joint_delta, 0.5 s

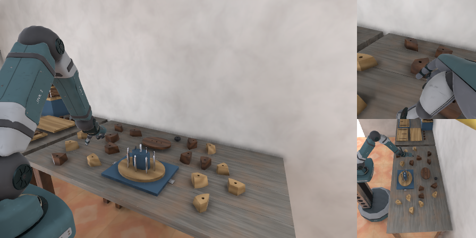R joints -27 39 113 -20 47, 587 302 59, 9 53 -84, 99 -16 0, 51, tips 15 2 124, 15 92 125, 6 43 74. Torso joints 596. Base. Camera -87 -432 514, 88 34 -34, 37 -93 3

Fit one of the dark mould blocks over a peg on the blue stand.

R556490525485499499t500500500i500500500m500500500 B500500500
